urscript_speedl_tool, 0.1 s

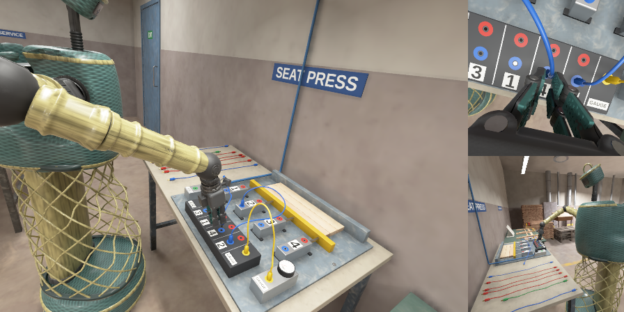R 5 534 685, 22 97 14, 53 0 -85, 14. Base. Camera 649, 5 38 92, 99 -12 0

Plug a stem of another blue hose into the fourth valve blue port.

speedl(in_tool([-0.018, 0.001, 0.044, -0.01, 0.04, 0.00]), a=5)
rq_move(255)
set_base([0.000, 0.000, 0.00])
